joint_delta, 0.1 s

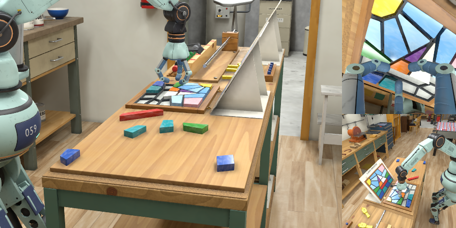R joints -44 46 77 -4 52 138, 418 422 60, -2 2 -100, -4 -100 -1, 42, tips 0 -29 132, 26 15 133, -25 14 132. Torso joints 289. Base. Camera 855 -1368 519, -23 93 -30, 97 25 0

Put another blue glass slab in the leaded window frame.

R510494510501495490508t500494504i506503505m494504505
